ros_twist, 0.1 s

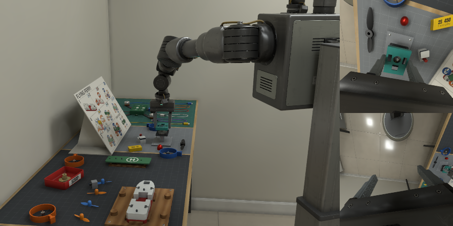R 369 -116 475, 0 0 -100, 0 100 0, 110. L 654 346 81, 0 0 -100, 36 93 0, 55. Camera -937 757 619, 92 -26 -28, -27 -96 0

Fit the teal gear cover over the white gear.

right_twist: {linear: {x: 0.000, y: 0.000, z: 0.000}, angular: {x: 0.00, y: 0.00, z: 0.00}}
right_gripper: {position: 0.110}
left_twist: {linear: {x: -0.002, y: -0.007, z: -0.043}, angular: {x: 0.00, y: 0.00, z: 0.00}}
left_gripper: {position: 0.045}
